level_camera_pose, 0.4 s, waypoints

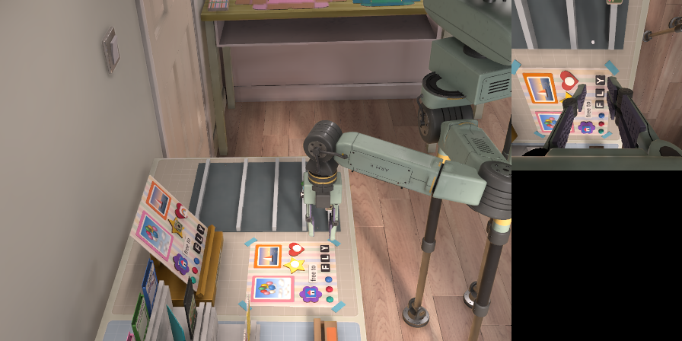R 100 967 1063, 0 100 -1, 100 0 -5, 34. Base. Camera 1031, -3 60 80, 100 6 0
R525742516500600499600500495034 B500500500

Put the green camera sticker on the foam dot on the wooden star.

R530743539500600500600500494034
